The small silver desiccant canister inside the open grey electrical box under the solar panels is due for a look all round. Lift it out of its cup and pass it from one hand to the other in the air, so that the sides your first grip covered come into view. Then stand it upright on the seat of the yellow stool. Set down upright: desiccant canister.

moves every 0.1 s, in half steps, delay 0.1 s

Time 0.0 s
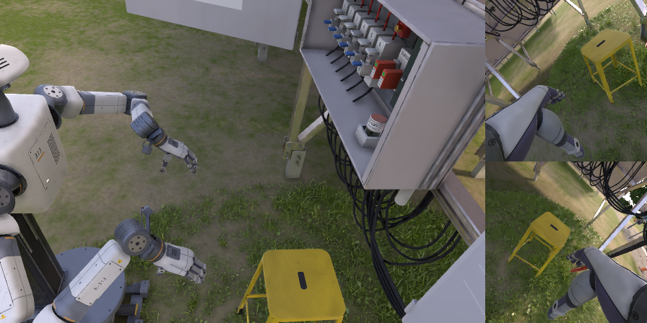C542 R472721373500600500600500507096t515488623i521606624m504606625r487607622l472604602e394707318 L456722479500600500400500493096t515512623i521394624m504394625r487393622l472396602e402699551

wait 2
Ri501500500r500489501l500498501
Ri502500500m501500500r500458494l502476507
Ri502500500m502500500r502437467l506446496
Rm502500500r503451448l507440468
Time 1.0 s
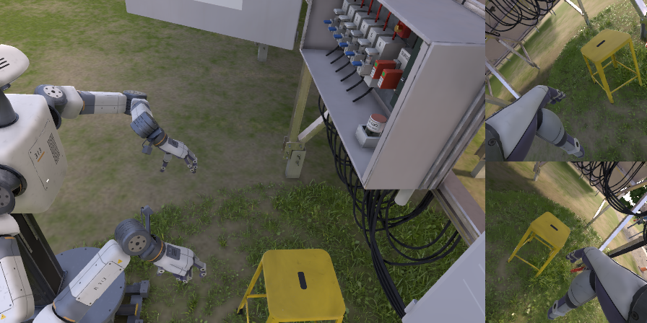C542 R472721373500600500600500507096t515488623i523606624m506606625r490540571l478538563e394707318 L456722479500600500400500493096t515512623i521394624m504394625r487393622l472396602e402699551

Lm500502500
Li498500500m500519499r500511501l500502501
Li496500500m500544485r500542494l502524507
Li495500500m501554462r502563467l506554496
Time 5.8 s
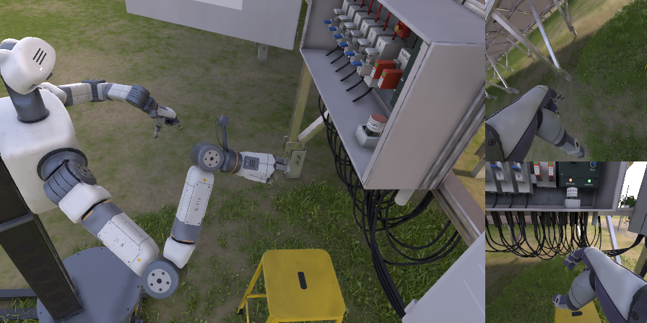C542 R535660425549569554586469460062t515508624i523586625m506586625r490540566l479539560e467699360 L438722536500600500417500444072t515512623i515394624m506456575r490460566l478461559e355699571

R534434469526528491500
R534436469525528493500
R536434471526528491500e526474528
R535434474526528491500
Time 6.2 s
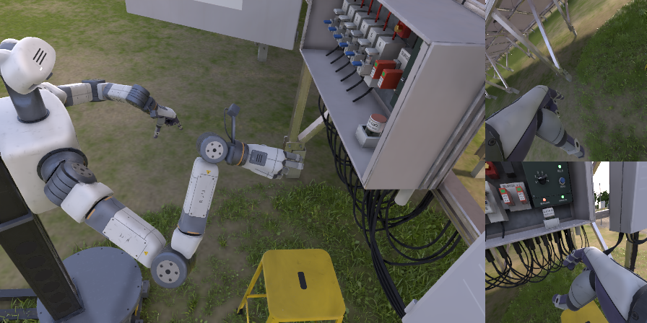C542 R543646418564555554575474439062t515508624i523586625m506586625r490540566l479539560e472695366 L438722536500600500417500444072t515512623i515394624m506456575r490460566l478461559e355699571

R537436475526528491500
R539436476526530491500
R541438477526528491500
R542438476526528491500
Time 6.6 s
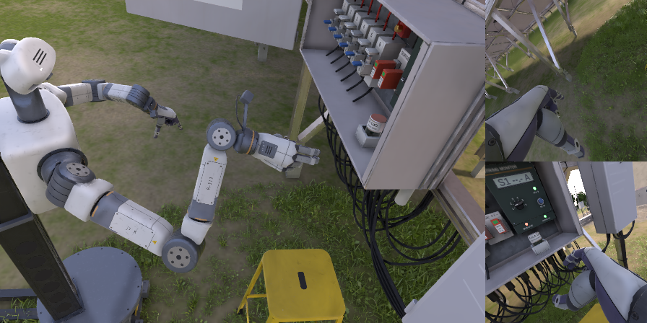C542 R552632413577541549559484421062t515508624i523586625m506586625r490540566l479539560e478689375 L438722536500600500417500444072t515512623i515394624m506456575r490460566l478461559e355699571

R546438478526528491500
R547440482526528491500
R553442485525528493500e520450550
R556450490516518495500
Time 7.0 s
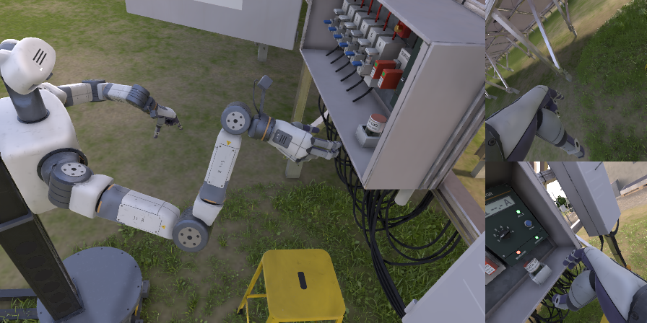C542 R562619409587528539542497409062t515508624i523586625m506586625r490540566l479539560e482680386 L438722536500600500417500444072t515512623i515394624m506456575r490460566l478461559e355699571

R557458494507508496500
R548474502
R536488507
R519498505
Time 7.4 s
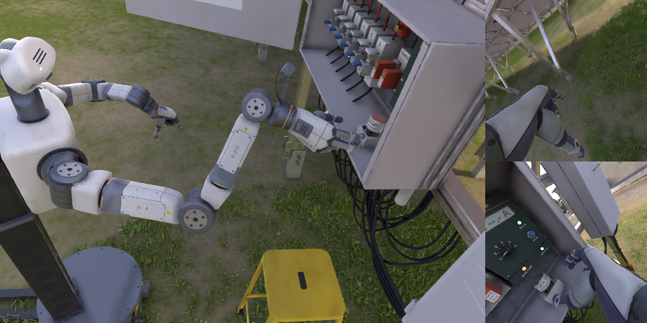C542 R572613409589526537538500408062t515508624i523586625m506586625r490540566l479539560e484673392 L438722536500600500417500444072t515512623i515394624m506456575r490460566l478461559e355699571

R507500502
hold
hold
hold
R522502511
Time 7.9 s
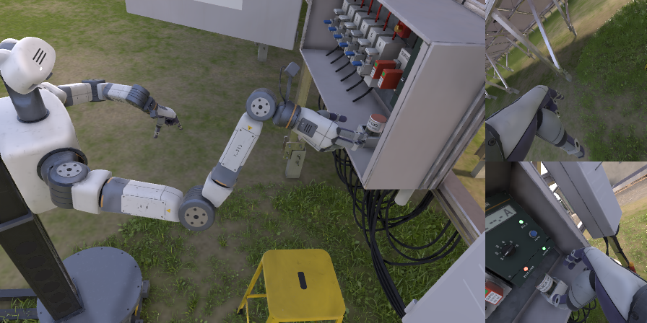C542 R573612409589526537538500408062t515508624i523586625m506586625r490540566l479539560e484672392 L438722536500600500417500444072t515512623i515394624m506456575r490460566l478461559e355699571

R545504523
R562506532
R565506532t500506500i500495500m500495500
R556504524
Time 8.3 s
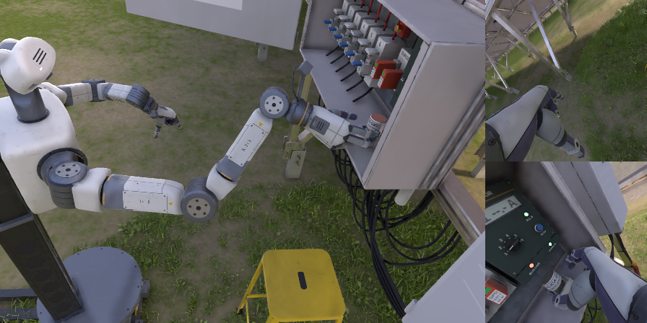C542 R584614414589526537539500408060t515509624i523585625m506584625r490540566l479539560e485667399 L438722536500600500417500444072t515512623i515394624m506456575r490460566l478461559e355699571

R541500518t500506500i500495500m500495500
R520500509t500501500i500499500m501500500
R507500502t500505500i500497500m500498500r500500499l500500499
Rt500501500m500498500r500499500l499500500
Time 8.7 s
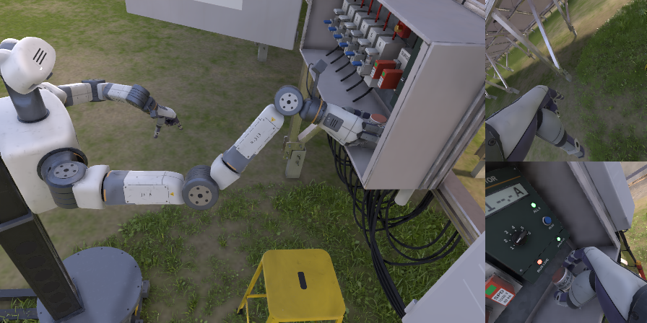C542 R590614417589526537539500408050t515515624i523580625m507581625r490540566l479539559e485664403 L438722536500600500417500444072t515512623i515394624m506456575r490460566l478461559e355699571

Rt500504500i500497500m500497500r500500499l500500499
Rt500503500i500496500m500496500r499500500l500500501
Rt500504500i500495500m500495500
Rt500504500i500495500m500496500r500500501
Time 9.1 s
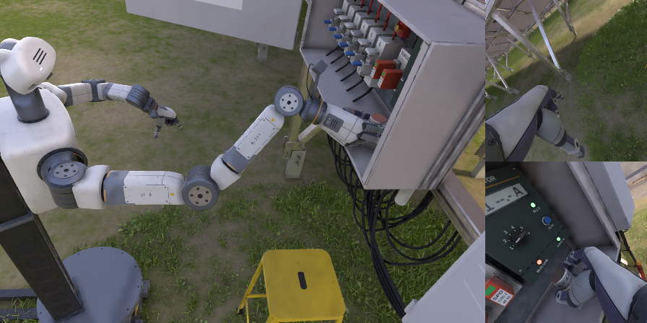C542 R590614417589526537539500408041t515519624i523575625m506576625r490540566l479539560e485664403 L438722536500600500417500444072t515512623i515394624m506456575r490460566l478461559e355699571

Rt500504500i500495500m500496500
Rt499504500i500495500m500496500
Rt499499500i501500500m500496500
Rt500503499i500498499m500499500
Rt501511498i499495499m500497499r500500498l500500498
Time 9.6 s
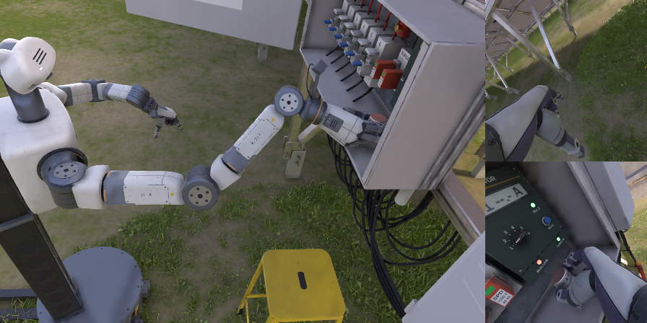C542 R590614417589526537538500408037t515520625i524572625m506572625r490540566l478539560e485664403 L438722536500600500417500444072t515512623i515394624m506456575r490460566l478461559e355699571

Rt501518496i499492498m500495498r500500497l501500497
Rt501518496i499491498m500493498r500500497
Ri499490498m500492498r500500497l501501497
Rr500500497
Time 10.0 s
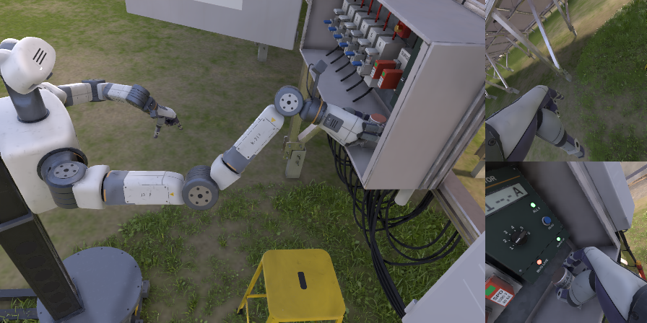C542 R590614417589526537538500408034t515522624i524572625m507572625r490540563l479539557e485664403 L438722536500600500417500444072t515512623i515394624m506456575r490460566l478461559e355699571

Rr500500497l501500498
Rr500500497l500500498
R500498500 Lt500495501i500505501
R500486500r500501497l500500498 L497494500500502500500t500488502i500511502
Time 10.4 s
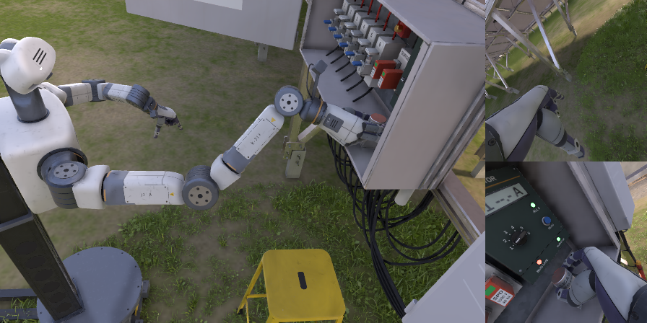C542 R590614417589526537538500408034t515522624i524571625m507571625r490540560l479540554e485664403 L438722536500600500417500444070t515511623i515396624m506456575r490460566l478461559e355699571

R500472500 L493488498500504500500t500486501i500513501
R498458501t502517496l500501498 L489480496500506500500t500488500i500513500
R492448499m499492497r499501498 L488476494501508502500t500490500i500511500
R475448495e496468498 L489474496503508500500t500496500i500505500
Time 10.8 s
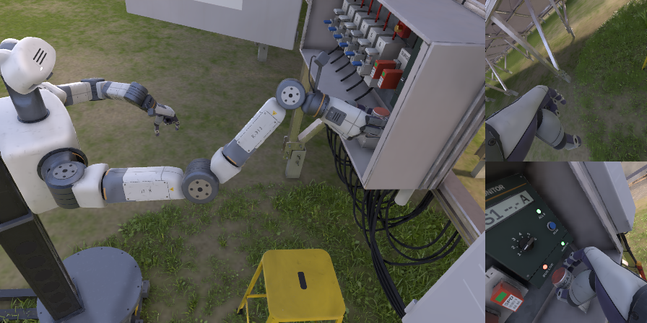C542 R590606417589526537539500408034t515522624i524571625m507571625r490541557l478541552e484657405 L437719535500600500415500447045t515495625i515413625m506456575r490460566l478461559e354697572

R454456488e500488484 L489474496502508499500t501483499i501516499m500500497r500500498l500500499
R431474482r500502499l500501499 L488474494500508500500t500495500i500505500m500500499r500500499l501500500
R413492478500498500500 L488476494501508502500t501482498i501516498m500500498r500500498l501500499
R403508486500486500500 L488476494501510502500t499506500i499493500m500500502r500500501l500500501
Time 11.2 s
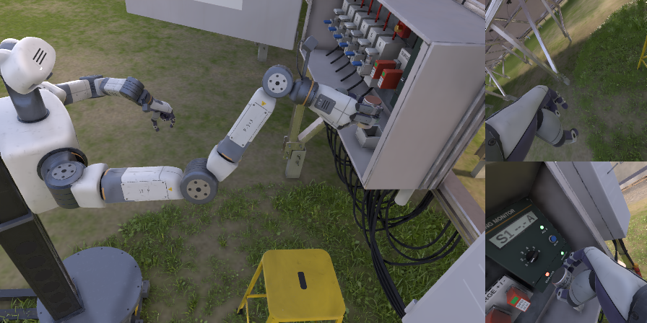C542 R576600414589526537539500408034t515522624i524571625m506571625r490543556l478542551e485660400 L434713534500600501412500452027t516483624i516425625m506456573r490460565l479461559e354695573

R405520497501474502500 L489474493500510500500l500500501
R409528512501464502500e496558454 L491474495500508500500
R415534525498462501500 L489474496501508502500
R419538537498460501500 L489474496501508502500
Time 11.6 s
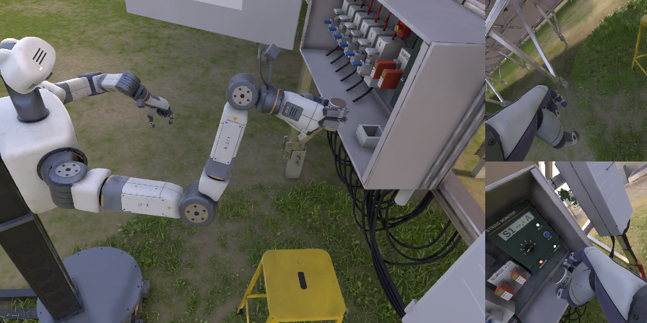C542 R557605416579526556557500418034t515522624i524571625m506571625r490543556l478542550e484672392 L432708533499600502409500458038t515490624i515417625m506456575r490460566l479461560e353692574

R424540546500458500500 L489476496502508499500
R428540551500458500500 L489476496502508499500
R429542552500460500500 L488474494501508502500
R432540553500460500500e492544499 L489474493501508502500
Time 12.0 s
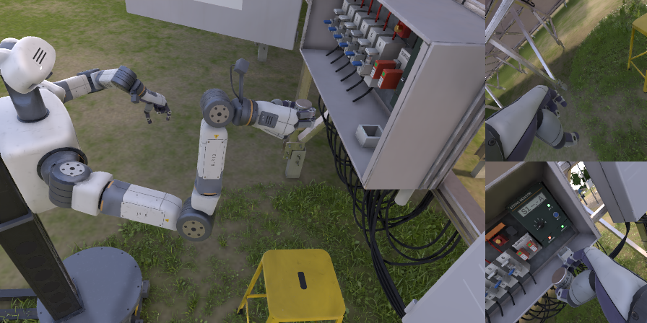C542 R541613427561525575578500437034t515522624i524571625m506571625r490543556l478542550e483683390 L430703532500600503407501463039t515490624i515417625m506456575r490460566l479461560e353689575

R433542554500458503500 L489476493500510500500
R435542556500458503500 L491474495500510500500
R433542557500460500500 L489472496501508502500
R434542559500460500500 L491474495501508502500
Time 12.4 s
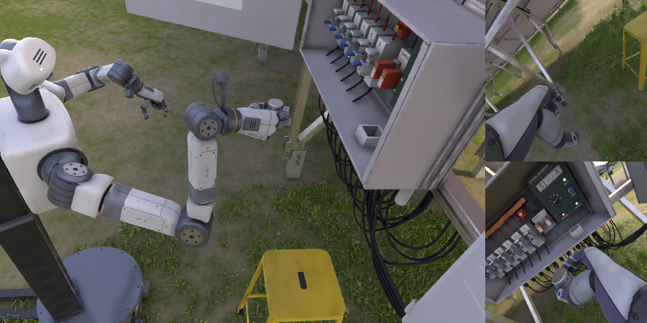C542 R526622439537526589592500462034t515522624i524571625m506571625r490543556l478542550e481692392 L427697531499600504405501469039t515490624i515417625m506456575r490460566l479461560e353687576

R437542559500460500500 L489474493500508500500
R437542559500460500500 L489476493500508500500
R437542559500460500500 L491476495500508500500
R437540559500460500500 L491474495503508500500e499474506
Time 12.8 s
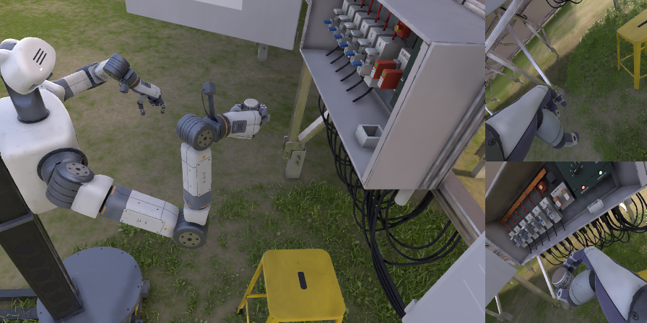C542 R512631451511526596599500489034t515522624i524571625m506571625r490543556l478542550e477701398 L425692530500600504403501475039t515490624i515417625m506456575r490460566l479461560e353684577

R438542561500460500500 L491474495503510500500e495470507
R438542561500460500500 L491474495501510502500e491468508
R438540561500462500500 L491474495500508500500e491468505
R437540565500460500500 L491474492500508500500
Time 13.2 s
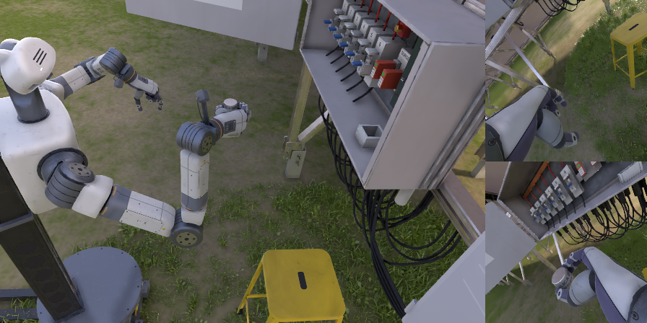C542 R498639464484525595599500517034t515522624i524571625m506571625r490543556l478542550e473710404 L423687529500600506402501481039t515490624i515417625m506456575r490460566l479461560e352677578

R438542563500460500500 L491476492500508500500
R438542563500460500500 L492474494500508500500
R438542563500462500500 L492472494500508500500
R437540562500462500500 L492474494501508502500
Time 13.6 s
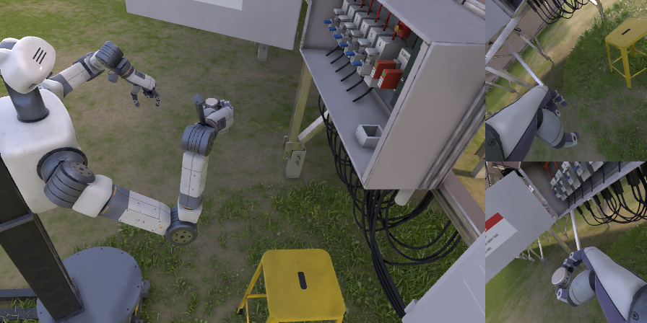C542 R484648476458525587590500543034t515522624i524571625m506571625r490543556l478542550e467717411 L422681527500600506401501487039t515490624i515417625m506456575r490460566l479461560e352674578

R435542563500460500500 L492474494501508502500e498476504
R437540562500460500500 L492474494500508500500e494470502
R437540565500462500500 L494472492502510499500e491472505
R434538564500462500500e482516512 L494474492503510500500e500476500
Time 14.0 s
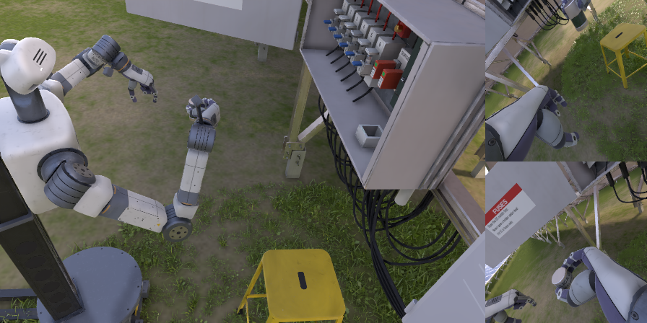C542 R470656489435525572574500567034t515522624i524571625m506571625r490543556l478542550e461723419 L420676526500600507400501493039t515490624i515417625m506456575r490460566l479461560e352669579

R431542564500460500500e485512504 L494474492501508502500
R436542560500462500500e493506498 L495474491500508500500
R434540562500462500500e495502509 L497472490500508500500
R431540561500462500500e500498510 L498474488500508500500
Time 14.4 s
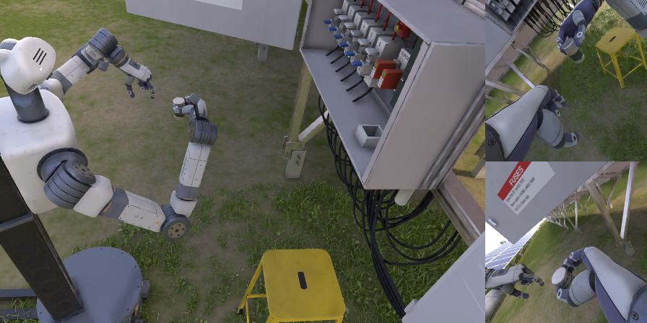C542 R455665501418525551553500585034t515522624i524571625m506571625r490543556l478542550e459725420 L419670524500600508400500499039t515490624i515417625m506456575r490460566l479461560e353665578

R428540561500462500500e504492512 L500474490501508502500e506474498
R429538558500462500500e507486515 L503476487501508502500e502468499
R427536557500464500500e510482518 L506476488502508499500e505470496
R433530547500472500500e507484518 L510480487e516480495
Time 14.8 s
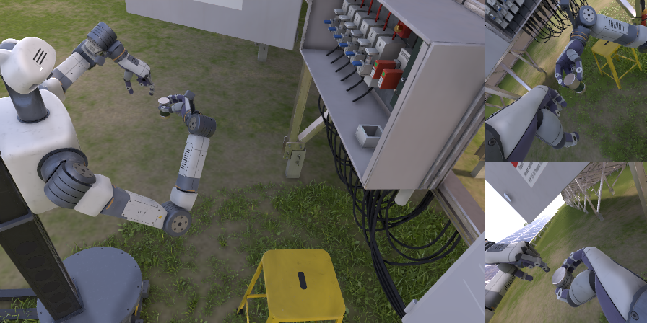C542 R439673513407525527527499596034t515522624i524571625m506571625r490543556l478542550e460723423 L420665521501600509400500505039t515490624i515417625m506456575r490460566l479461560e355660578

R441526538499482498500e509486511 L516484487500502500500e523484494
R454518522500492500500e504494505 L518490488
R468512511500498500500 L517496489
R481504505 L514500491
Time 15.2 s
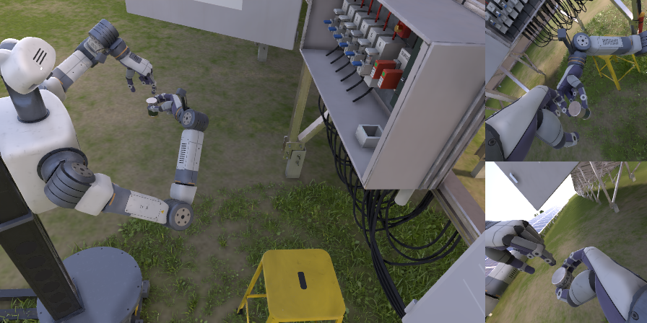C542 R429677518405525518519500598034t515522624i524571625m506571625r490543556l478542550e461722425 L423663519500600509400500506039t515490624i515417625m506456575r490460566l479461560e359657576

L509502495
hold
hold
L500500500
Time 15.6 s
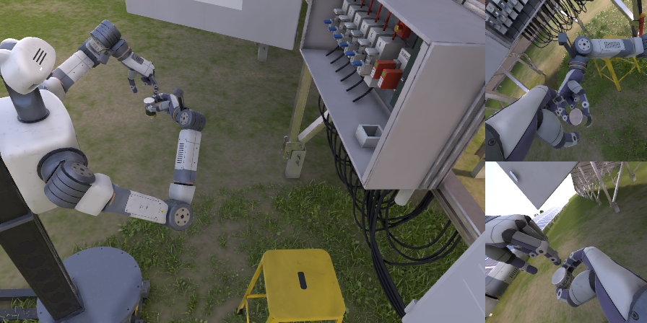C542 R428677518405526518519500598034t515522624i524571625m506571625r490543556l478542550e460722425 L424663518501600509400500506039t515490624i515417625m506456575r490460566l479461560e361657576

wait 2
B500500496
B500500488
B500500479
B500500470
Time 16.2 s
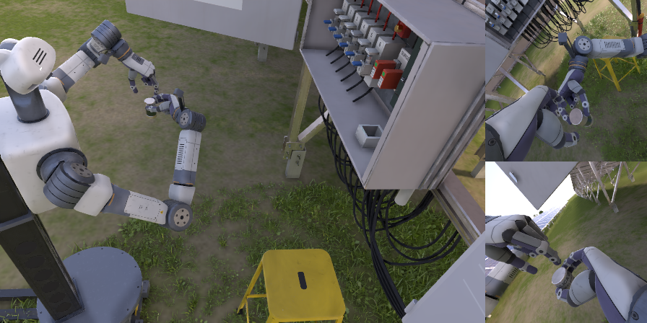C542 R429677517406526520521500598034t515522624i524571625m506571625r490543556l478542550e460722422 L426663517501600508400500508039t515490624i515417625m506456575r490460566l479461560e365657576

B500500462
B500500455
B500500448
B500500441
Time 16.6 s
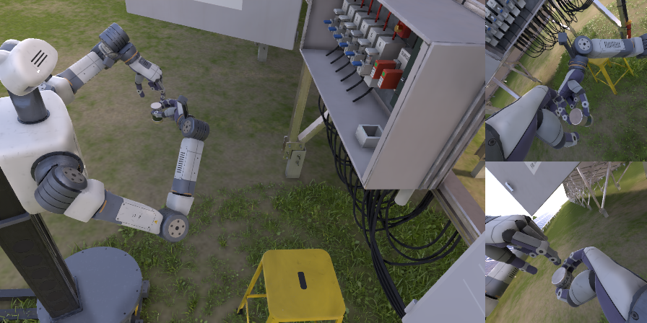C542 R438677507408526531532500595034t515522624i524571625m506571625r490543556l478542550e457722408 L434663508502600508402500520039t515490624i515417625m506456575r490460566l479461560e382657573

B500500434
B500500429
B500500425
B500500421
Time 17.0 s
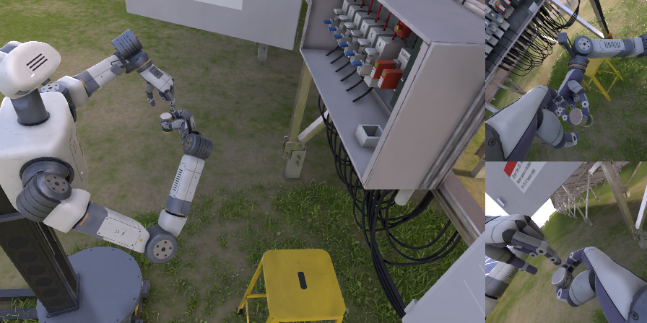C542 R450677490416526548550500587034t515522624i524571625m506571625r490543556l478542550e449722388 L446663491503600508408500538039t515490624i515417625m506456575r490460566l479461560e409657565

B500500417
B500500414
B500500415
B500500415
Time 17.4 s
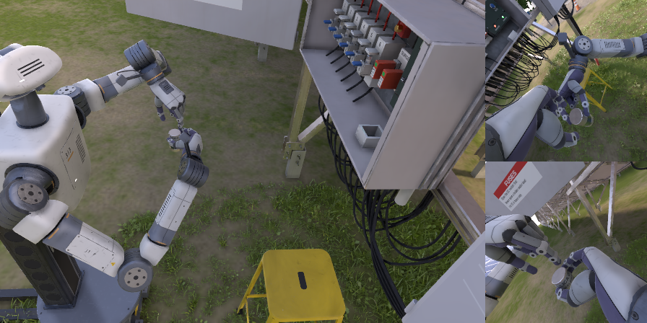C542 R460677465430526567569500572034t515522624i524571625m506571625r490543556l478542550e434722366 L456663467505600507420500560039t515490624i515417625m506456575r490460566l479461560e438657547

B500500414
B500500417
B500500418
B500500422
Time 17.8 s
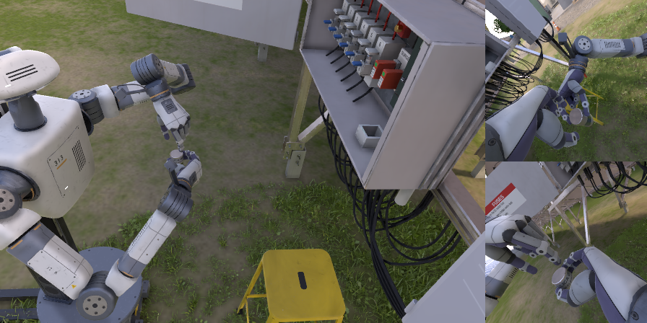C542 R463677438449526582585500553034t515522624i524571625m506571625r490543556l478542550e414722349 L460663441507600506437500577039t515490624i515417625m506456575r490460566l479461560e462657524

B500500425
B500500431
B500500436
B500500442
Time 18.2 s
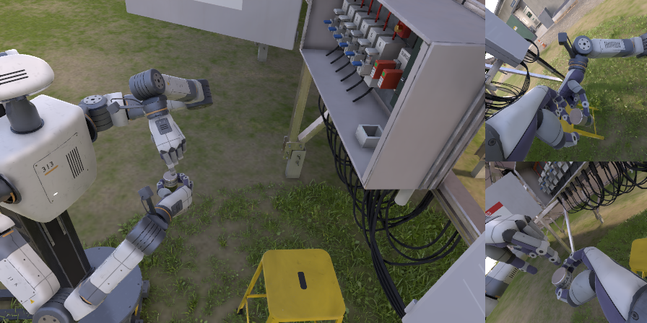C542 R460677415467526591594500534034t515522624i524571625m506571625r490543556l478542550e394722339 L458663419508600504454500589039t515490624i515417625m506456575r490460566l479461560e477657500

B500500449
B500500457
B500500465
B500500473
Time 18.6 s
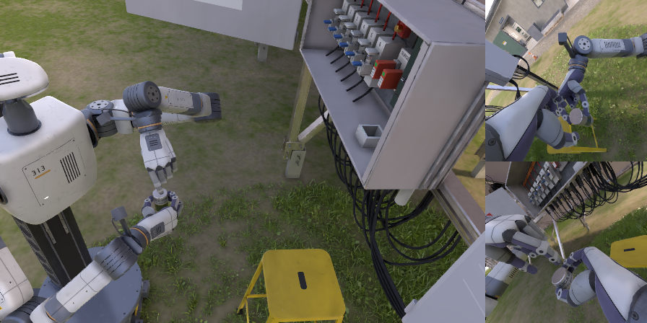C542 R456677400481526595598500520034t515522624i524571625m506571625r490543556l478542550e381722334 L455663404508600503468500595039t515490624i515417625m506456575r490460566l479461560e484657483

B500500482
B500500491
hold
hold
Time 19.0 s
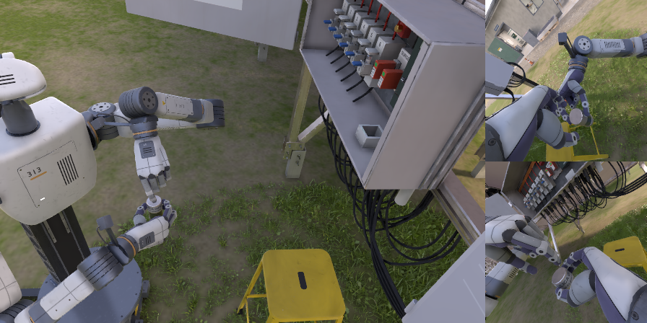C542 R454677396485526596599500515034t515522624i524571625m506571625r490543556l478542550e377722333 L453663399508600502472500596039t515490624i515417625m506456575r490460566l479461560e485657479

hold
hold
L499502498
L501516494
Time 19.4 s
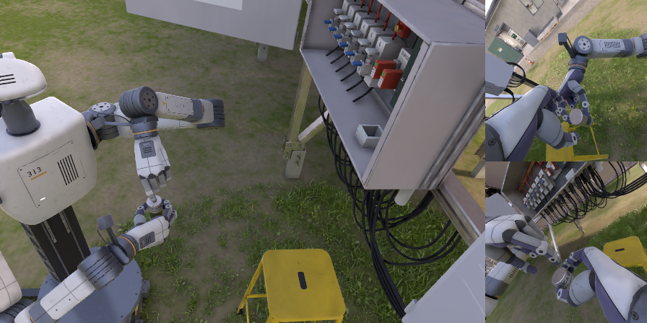C542 R454677396485526595599500516034t515522624i524571625m506571625r490543556l478542550e377722334 L453663399508600502472500596039t515490624i515417625m506456575r490460566l479461560e485657479

L502530490
L504542489
L502546490500502500500t500494500i500505500
L502540493m500500499r500500499
